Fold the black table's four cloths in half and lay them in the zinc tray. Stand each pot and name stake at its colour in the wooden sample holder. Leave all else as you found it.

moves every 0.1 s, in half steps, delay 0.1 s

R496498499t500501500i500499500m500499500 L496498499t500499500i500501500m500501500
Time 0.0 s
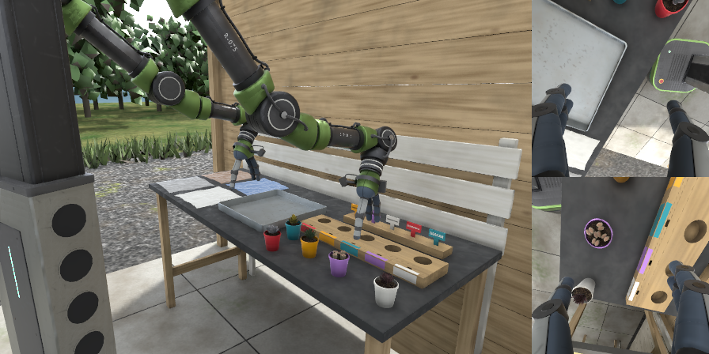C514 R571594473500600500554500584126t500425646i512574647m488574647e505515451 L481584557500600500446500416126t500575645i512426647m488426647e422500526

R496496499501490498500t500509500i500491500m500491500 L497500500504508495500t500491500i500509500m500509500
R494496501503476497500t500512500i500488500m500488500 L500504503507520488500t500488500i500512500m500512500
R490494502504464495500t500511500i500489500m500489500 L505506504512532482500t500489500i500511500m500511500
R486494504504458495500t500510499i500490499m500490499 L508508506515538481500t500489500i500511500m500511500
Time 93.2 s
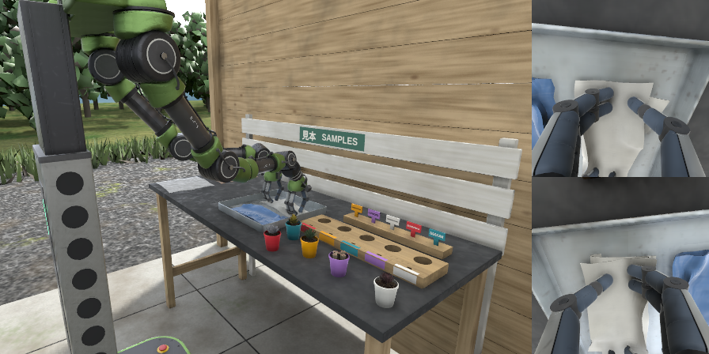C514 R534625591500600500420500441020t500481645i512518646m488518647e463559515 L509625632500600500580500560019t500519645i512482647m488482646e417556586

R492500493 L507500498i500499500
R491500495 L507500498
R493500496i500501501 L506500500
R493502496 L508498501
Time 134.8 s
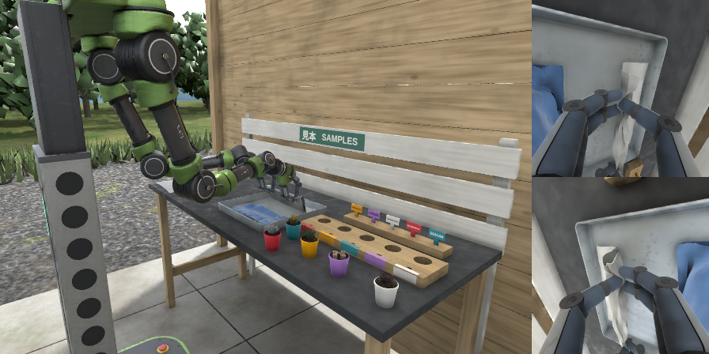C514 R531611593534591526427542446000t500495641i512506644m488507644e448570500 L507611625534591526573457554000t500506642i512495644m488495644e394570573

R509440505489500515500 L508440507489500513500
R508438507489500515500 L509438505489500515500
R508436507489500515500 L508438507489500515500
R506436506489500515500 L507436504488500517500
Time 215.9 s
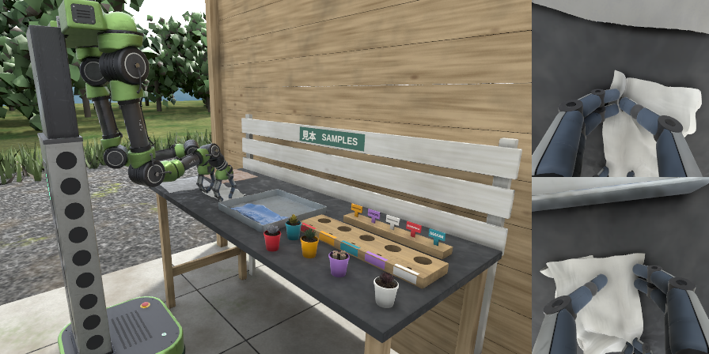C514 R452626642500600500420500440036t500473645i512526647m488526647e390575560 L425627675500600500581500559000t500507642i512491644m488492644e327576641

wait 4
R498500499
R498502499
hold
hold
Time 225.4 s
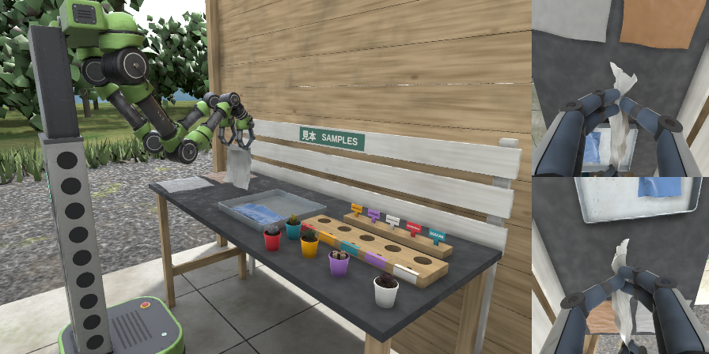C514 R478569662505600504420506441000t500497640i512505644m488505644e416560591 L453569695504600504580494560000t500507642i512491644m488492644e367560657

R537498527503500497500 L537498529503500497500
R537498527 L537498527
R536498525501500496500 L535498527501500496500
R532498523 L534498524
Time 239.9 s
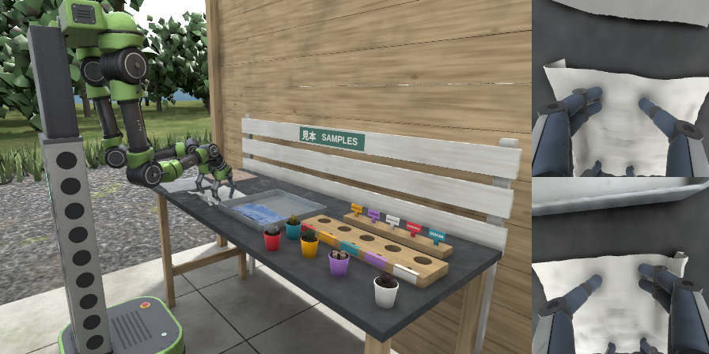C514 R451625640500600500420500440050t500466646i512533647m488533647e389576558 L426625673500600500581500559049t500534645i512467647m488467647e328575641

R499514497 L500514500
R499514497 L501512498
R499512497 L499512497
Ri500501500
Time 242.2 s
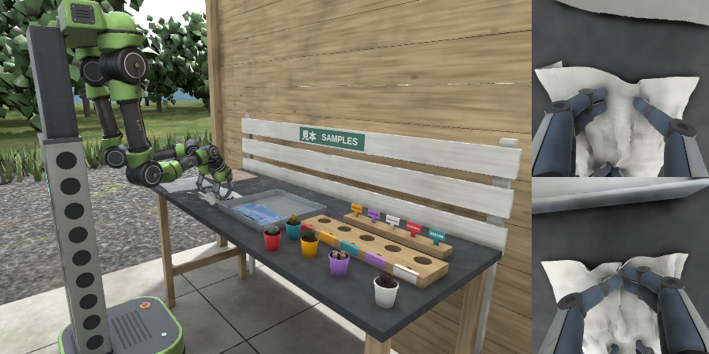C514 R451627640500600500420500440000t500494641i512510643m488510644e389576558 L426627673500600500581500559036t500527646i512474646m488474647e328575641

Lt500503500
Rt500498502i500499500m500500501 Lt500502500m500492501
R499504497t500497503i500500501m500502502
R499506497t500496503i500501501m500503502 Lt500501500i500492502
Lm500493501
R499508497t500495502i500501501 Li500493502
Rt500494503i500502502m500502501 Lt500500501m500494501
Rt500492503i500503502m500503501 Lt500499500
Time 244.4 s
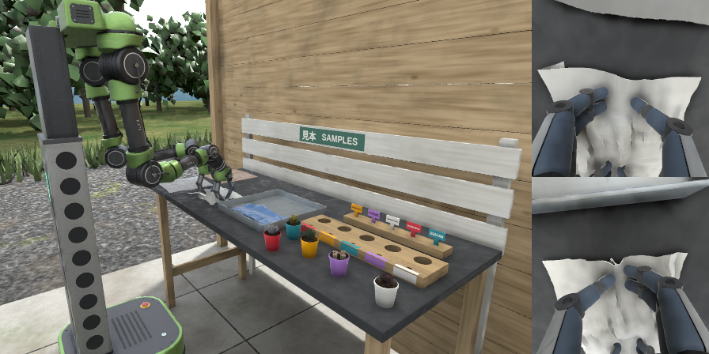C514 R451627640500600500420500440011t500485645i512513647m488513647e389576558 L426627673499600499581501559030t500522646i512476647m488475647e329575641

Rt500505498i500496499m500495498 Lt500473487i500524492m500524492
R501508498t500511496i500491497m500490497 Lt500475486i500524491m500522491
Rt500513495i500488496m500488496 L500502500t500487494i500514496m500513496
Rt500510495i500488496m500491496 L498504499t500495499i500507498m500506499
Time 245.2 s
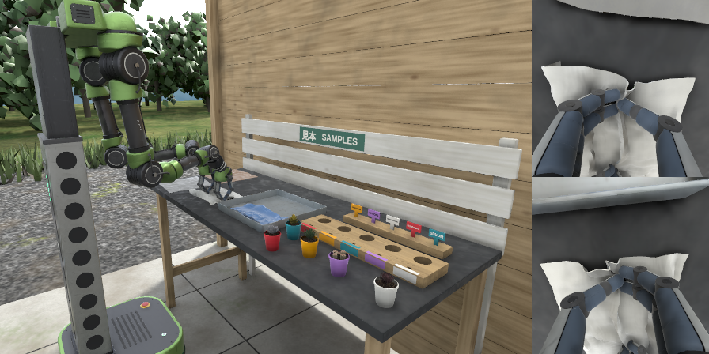C514 R451627640500600500420500440000t500495642i512506645m488504644e389576558 L426628673500600500581500559000t500505641i512492643m488491643e329575641

Rt500497502m500501501 Lt500504502i500497502
R500506500t500497502i500501501m500502501 Lt500504502i500497502m500496502
Rt500497502i500502501 L498508499t500505503i500496503
R500508500m500502501 Lm500495503
Rt500496501m500503501 L498506499t500506503i500495503
R500506500t500500502i500499502m500498502
L499508497t500500501i500499501m500499501
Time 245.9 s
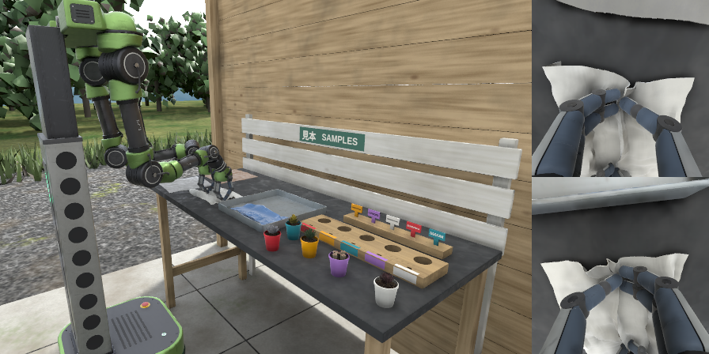C514 R451627640500600500420500440000t500494643i512507645m488505645e389576558 L426627673500600500581500559000t500507643i512492644m488491644e329575641

Lt500494498i500503499m500503499
Rt500502501i500496500m500496500 Lt500492496i500505498m500505498
R500508500t500503501i500496500m500496500 Lt500494497i500505499m500504499
Rt500504500i500495500m500499500 Lt500496499i500503500m500503500
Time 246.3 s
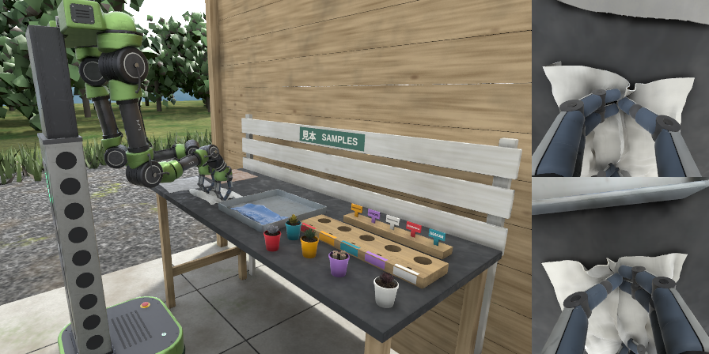C514 R451627640500600500420500440000t500494645i512506647m488504647e389576558 L426627673500600500581500559000t500506642i512492644m488492644e329575641

R500506500t500506497i500494498m500494497 Lt500497499i500502500m500502500
Rt500518490i500484493m500484492 Lt500497499
Rt500527482i500476487m500476487 Lt500498500i500501500m500501500
Rt500527481i500475486m500475486 Lt500500501i500500501m500500501
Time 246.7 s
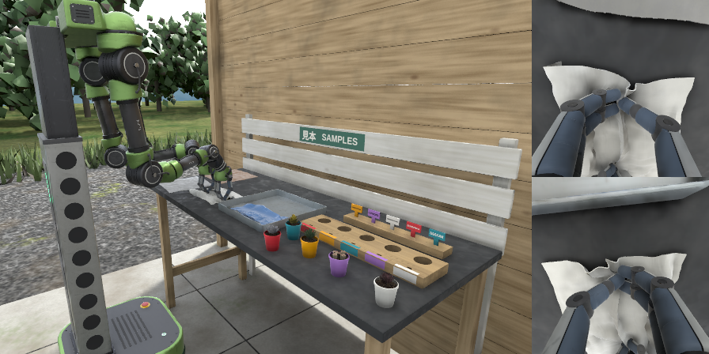C514 R451627640500600500420500440000t500498644i512505647m488502646e389576558 L426627673500600500581500559000t500506643i512492644m488492644e329575641

Lt500497499i500502500m500502500
L498508499t500488494i500510496m500510496
R502506501 Lt500479487i500518492m500518492
L498506499t500477484i500519490m500519490
Lt500477485
L500506500i500519491
Rm500481488 L500508500
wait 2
Rt500522484i500478487m500482488 Lt500479486i500518491m500517491
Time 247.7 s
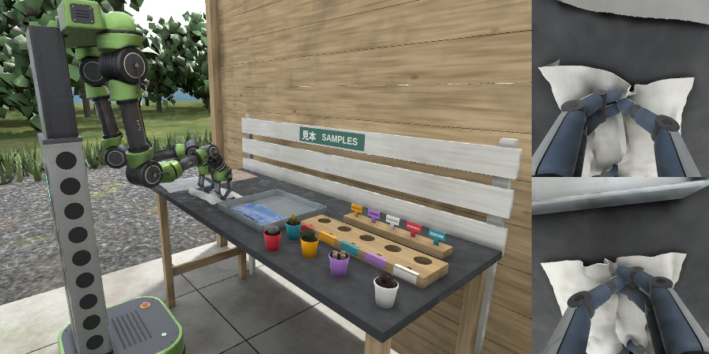C514 R451627640500600500420500440000t500501643i512503646m488497645e389576558 L426627673500600500580500559000t500504642i512493644m488493644e329575641

Rt500513491i500486492m500491493 Lt500486492i500512495m500511495
Rt500496499i500501498m500506499 Lt500501500i500501500m500499500
Rt500485503i500510501m500516502 Lt500510503i500493502m500493502
Rt500484503i500512501m500515502 Lt500512504i500492503m500491503
Rt500486504i500513502 Lt500513504i500491503m500491503
Rt500491503i500512503m500509502 Lt500513504i500490504m500490504
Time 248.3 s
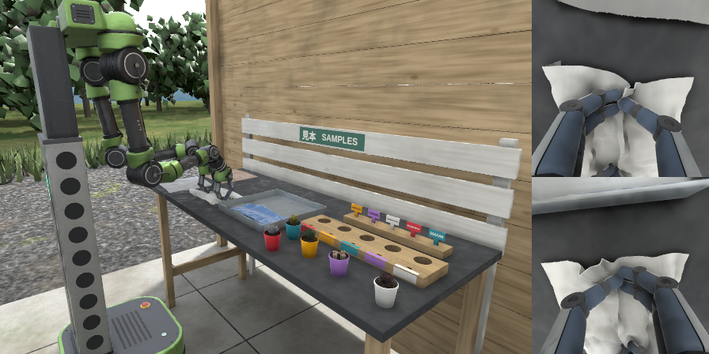C514 R451627640500600500420500440000t500492643i512507644m488507645e389576558 L426627674500600500581500559000t500508643i512491644m488492644e329575641

Rt500491503i500511503m500507502 L497506497t500513504i500490504m500490504
Rt500486503i500514503m500512502 L497504497t500518503i500485503m500485503
R499504497t500484502i500515502m500513502 Lt500518503i500483503m500483503
R499502497t500483502i500515502m500512502 L496504499t500517502i500484502m500484502
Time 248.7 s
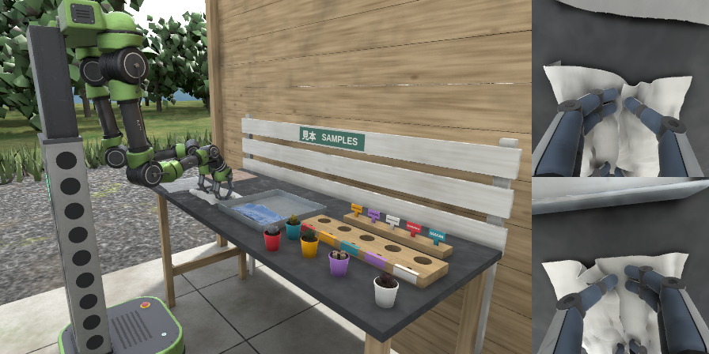C514 R451627640500600500420500440010t500487644i512515646m488514646e389576558 L426627673500600500581500559012t500516645i512487646m488487646e329575641

Rt500485502i500513502m500510501 Li500487501m500488501
Rt500484501i500514501m500513501 Lt500513500i500485500m500485500
Rt500487500i500513501m500513500 L494504498t500505499
Rt500485500i500516501m500514500 Lt500508499i500484500m500484499
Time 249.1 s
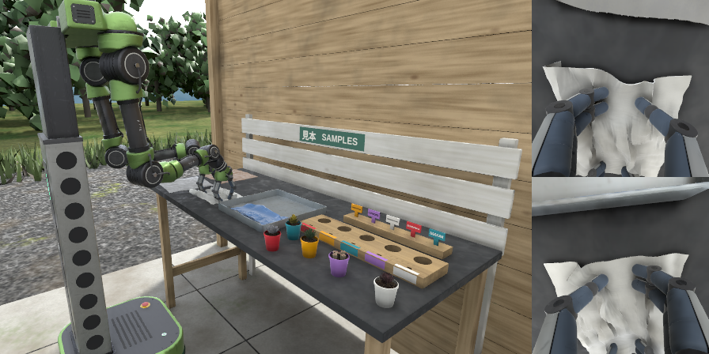C514 R451627640500600500420500440035t500473646i512525646m488524647e389576558 L426627673500600500581500559038t500530646i512474647m488475647e329575641

R498502499t500487500i500514500m500513500 L496502499t500509500i500486501m500485500
Rt500486499i500518499m500515499 Lt500514500i500483500m500483499
Rt500497499i500516499 Lt500515500i500484500m500486500
Rt500494500i500518499m500514499 Lt500518499i500482499m500487499
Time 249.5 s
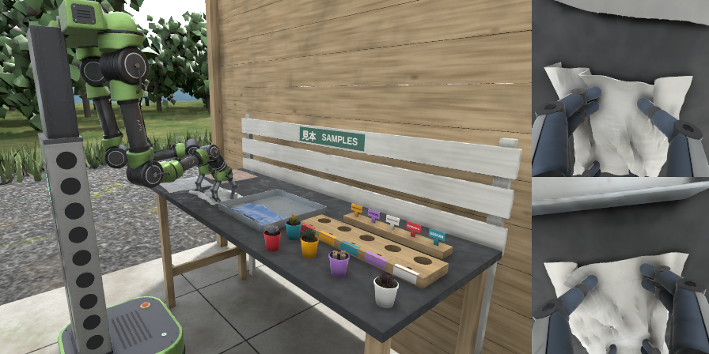C514 R451627640500600500420500440062t500459645i512537646m488538646e389576558 L426627673500600500581500559053t500533645i512465646m488461646e328575641

R498502499m500508499 Lt500516499i500484499m500498500
Rt500500501i500504500m500499500 Lt500508500i500496500m500505501
Rt500508500i500493501m500490501 Lt500488500i500509501m500509501
Rt500516498i500486500m500485500 Lt500472498i500522500m500518500
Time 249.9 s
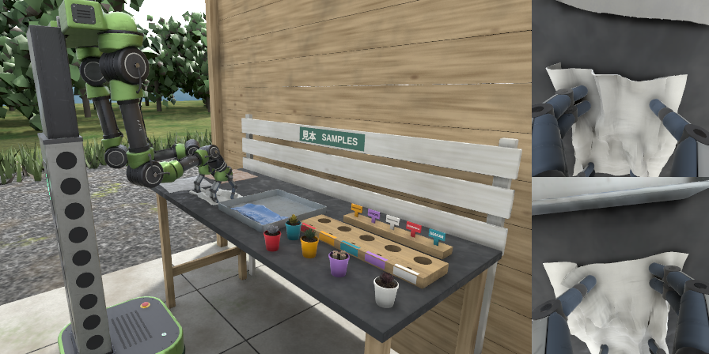C514 R451627640500600500420500440072t500458645i512546645m488547645e389576558 L426627673500600500581500559083t500550644i512448646m488452646e328575641

Rt500519496i500482499m500483499 Lt500462492i500530497m500526497
Rt500513497m500487499 Lt500470491i500528496m500525496
Rt500506500i500488500m500492500 Lt500517503i500494501m500492501
Rt500487503i500502501m500506501
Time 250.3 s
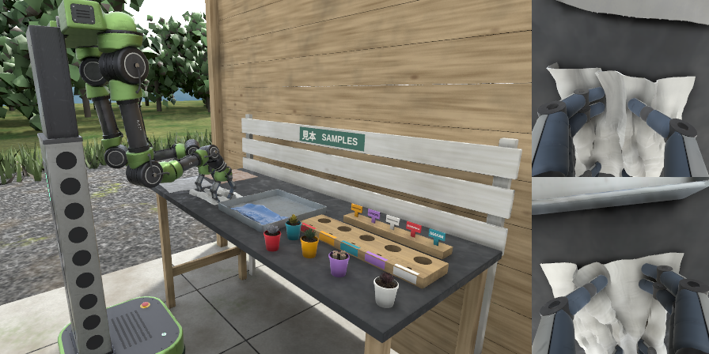C514 R451627640499600500420499440040t500475642i512535645m488531645e389576558 L426627673500600499581500559022t500514639i512475644m488475644e328575641

R500502500t500481503i500508502m500513502
Ri500509501m500512501 Lt500511501i500489501m500490501
Rt500487501i500510501m500508500 Li500491500m500492500
Rt500494500i500510501m500506500 Li500492500m500493500
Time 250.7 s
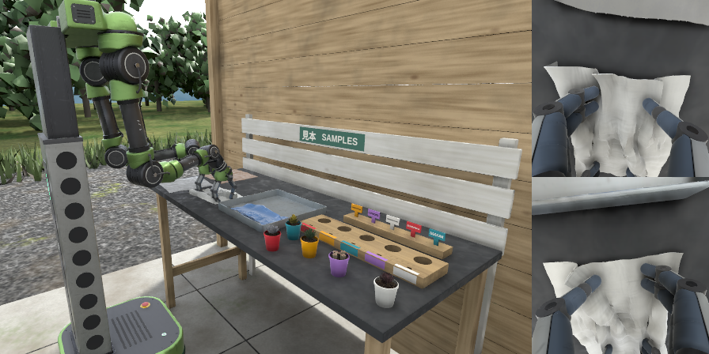C514 R451627640500600500420500440058t500462645i512536646m488537647e389576558 L426627673500600500581500559061t500541645i512463646m488462647e329575641

Rt500499500i500510501m500506500 Li500493500
Ri500511501m500505500 Lm500495500
hold
Rt500501500i500511501m500501500 Lm500497500
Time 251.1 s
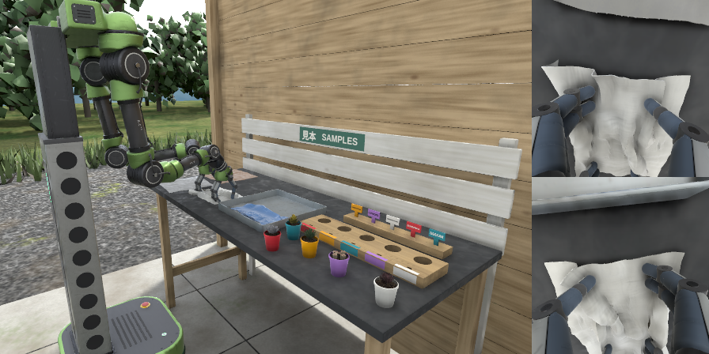C514 R451627640500600500420500440066t500457646i512538646m488542646e389576558 L426627673500600500581500559067t500542645i512457646m488457646e329575641

Ri500512500m500498500 Lt500498500i500499500m500499500
Lt500495500i500509500m500510500
Ri500512500 L497504497i500511500m500511500
L498506499t500495500i500506500
L500506500t500495500i500505500m500505500
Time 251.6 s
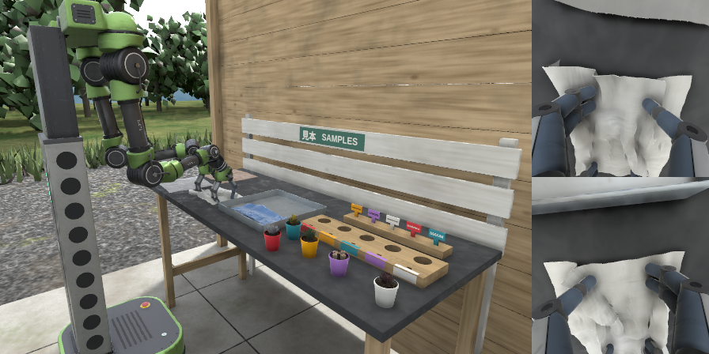C514 R451627640500600500420500440068t500458646i512543646m488542646e389576558 L426627673500600499581501559061t500538645i512460646m488460646e328575641

Ri500507501m500499500 Li500500501m500501500
Ri500506501 L500504500t500491498i500507499m500507499
L500504500t500479494i500518497m500518497
Ri500504501 Lt500470489i500528494m500527494
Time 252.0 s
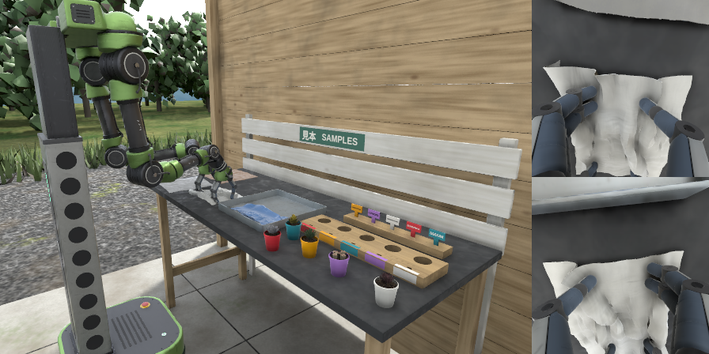C514 R451627640500600500420500440068t500458646i512544647m488541646e389575558 L426627673499600499581501559055t500534645i512460646m488462646e329575641

Lt500475490i500528494m500524494
Ri500503501 Lt500487496i500517497m500514497
Ri500502501 L498500499t500500502i500504500m500503500
Lt500513508i500492504m500492504
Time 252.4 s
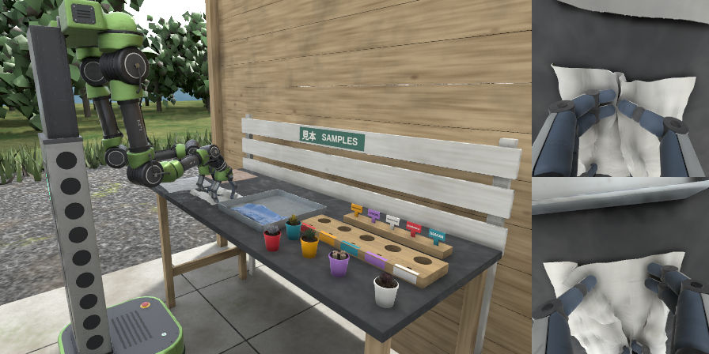C514 R451627640499600500420499440068t500458646i512545647m488541646e389576558 L426628673500600499581501559001t500505635i512487641m488488641e328575641

Ri500501500 Lt500523509i500485505m500484505
Ri500501500 Lt500523507i500484504m500484504
Ri500500501 Li500486503m500487503
Ri500499501 Lt500512502i500488502m500490502
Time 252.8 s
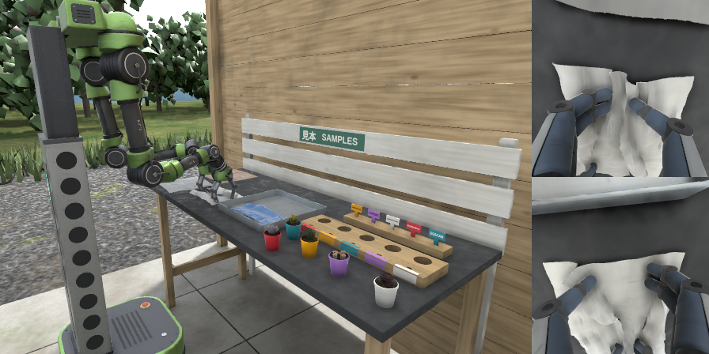C514 R451627640499600500420499440067t500458646i512544647m488541646e389575558 L426627673500600500581500559027t500522644i512478645m488477645e328575641

Lt500510501i500490501m500492501
Ri500499500 Lt500509501i500491501m500492501
Ri500498500 Li500492501
Lt500503501i500496501m500497501
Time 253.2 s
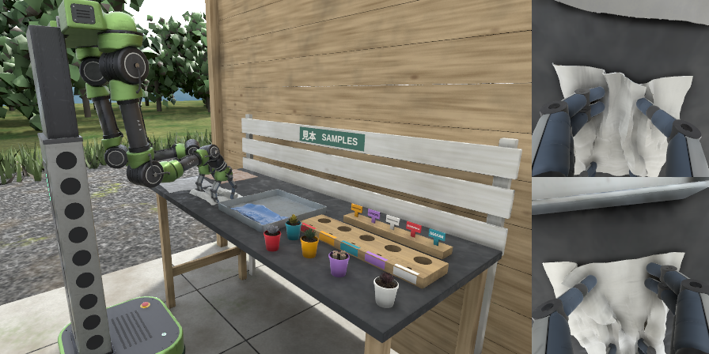C514 R451627640499600500420499440067t500458646i512544647m488541646e389575558 L426627673500600500581500559044t500532645i512470646m488470646e328575641

Lt500494499i500503500m500504500
Ri500497501 Lt500482495i500513497m500513497
Lt500471490i500522494m500522494
Ri500496501 Lt500474490i500523494m500523493
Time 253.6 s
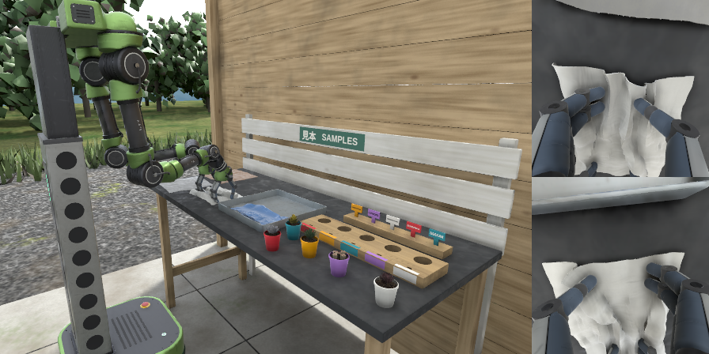C514 R451627640499600500420499440067t500458646i512543647m488541646e389575558 L426627673500600499581500559030t500522643i512475645m488475645e328575641

L500502500t500485495m500516496
Ri500495500 L500502500t500498501i500506500m500506500
L499504497t500504504i500500502m500501502
Ri500494500 L499506497t500505505i500498503m500499503
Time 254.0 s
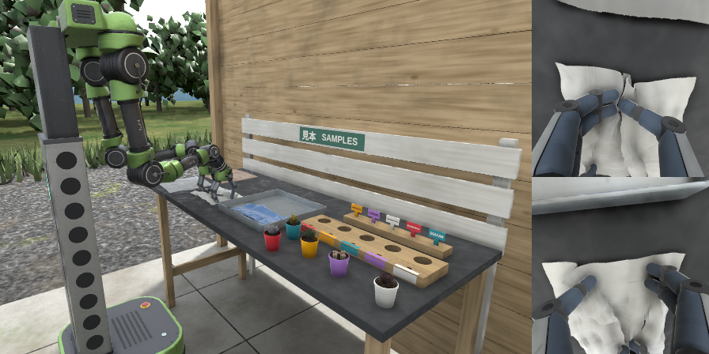C514 R451627640499600499420499440067t500458646i512543647m488541646e389576558 L426628673500600500581500559000t500507639i512490642m488490642e328575641

Lt500506504m500498502
L500508500t500505504i500496503m500496503
Ri500494500 L500508500t500505503
L498506499
Lt500506502i500495502m500495502
Lt500509502i500491502m500492502
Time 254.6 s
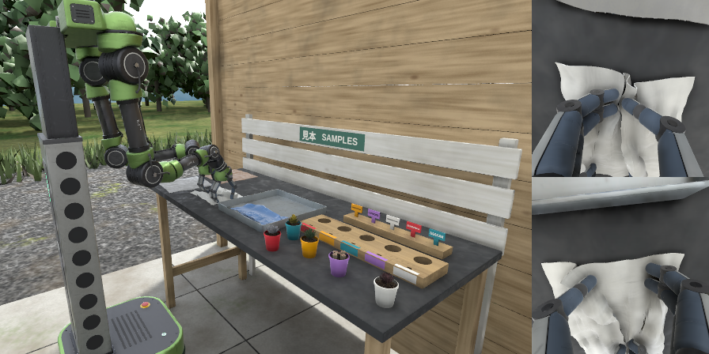C514 R451627640499600499420499440066t500458646i512542646m488541646e389575558 L426627673500600500581500559004t500511643i512490644m488490644e329575641

Ri500493500 L499506497t500513503i500488503m500488503
Lt500512503i500487503m500487503
Lt500512503i500487503m500487503
Ri500492501 L496506499t500512502i500488502m500487502
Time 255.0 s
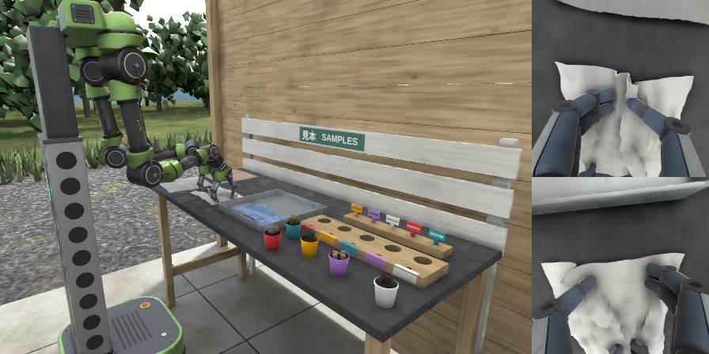C514 R451627640499600499420499440067t500458646i512542646m488541646e389576558 L426627673500600500581500559017t500518644i512484645m488484645e329575641

Lt500512502i500488502m500488502
Lt500508502i500491503
Lt500501500i500497501m500497501
Ri500491500 L496506499t500490497i500505499m500506499
Lt500481494i500512497m500514497
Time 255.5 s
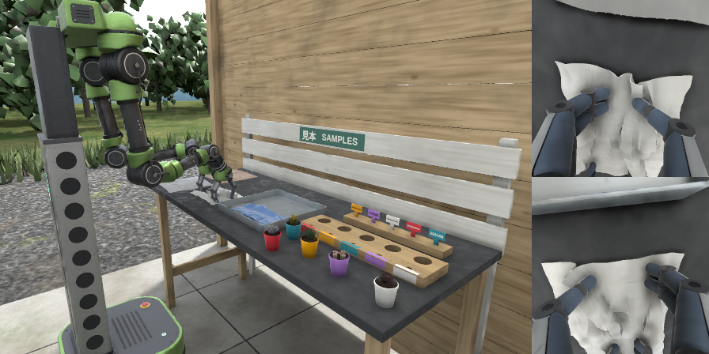C514 R451627640499600499420499440066t500458646i512542647m488541646e389575558 L426627673500600500581500559030t500525645i512478646m488477646e329575641

Lt500476490i500517494m500519494
Lt500479489i500519493m500521492
L500502500t500488495i500512496m500513496
Ri500491499 L501502498t500496500i500506500m500506499
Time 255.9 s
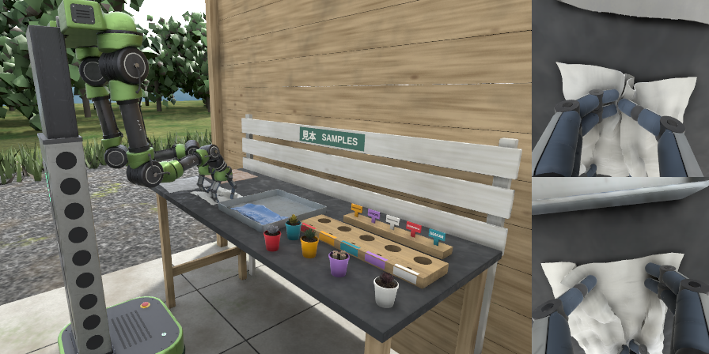C514 R451627640499600499420499440066t500458646i512542647m488541646e389576558 L426628673500600499581500559000t500506638i512490642m488490642e329575641

Ri500490499 L499504497t500501502i500501501m500502501
Lt500503503i500500501m500501501
Lt500504503i500499501m500500501
Lt500504503i500498502m500499502
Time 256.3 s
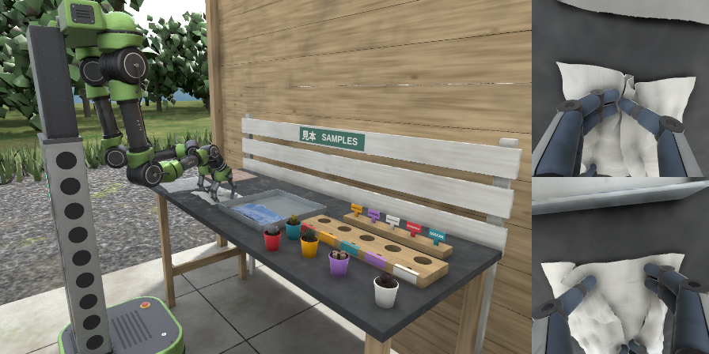C514 R451627640499600499420499440065t500458645i512540646m488541646e389575558 L426628673500600500581500559000t500507641i512491643m488490643e328575641

Ri500493500 Lt500508504i500495503m500495503
Lt500509504i500494503
Lt500507504i500495503m500495503
Ri500494500 L498506499t500503501i500498501m500498501
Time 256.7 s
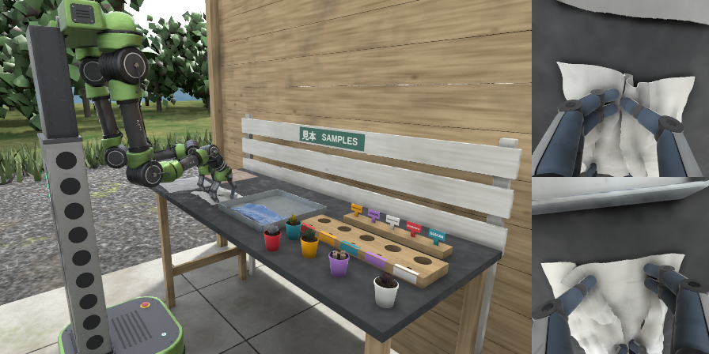C514 R451627640499600499420499440065t500458646i512540646m488541646e389575558 L426627673500600500581500559002t500509643i512490645m488490645e328575641

Lt500496498i500503499m500503499
Rm500500501 L498506499t500492497i500507498m500507498
Rt500499500i500494501 Lt500492497m500507498
Lt500485493i500513495m500513495
Lt500481489i500517493m500517493
Ri500495500m500501500 Lt500479487i500519491m500519491
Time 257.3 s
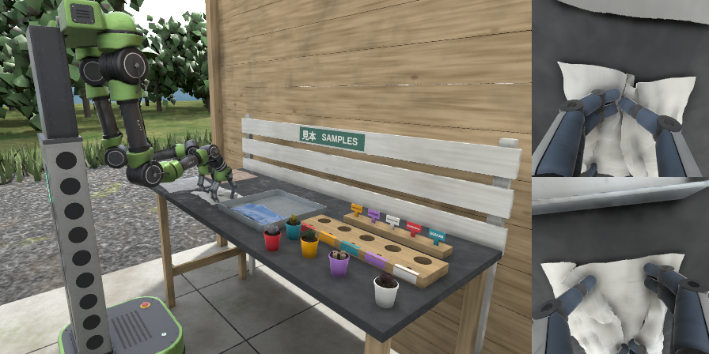C514 R451627640499600500420499440066t500458646i512540647m488541647e389576558 L426627673500600500581500559000t500506642i512491644m488491644e328575641

Lt500479487
L500504500m500519491
hold
Ri500496500
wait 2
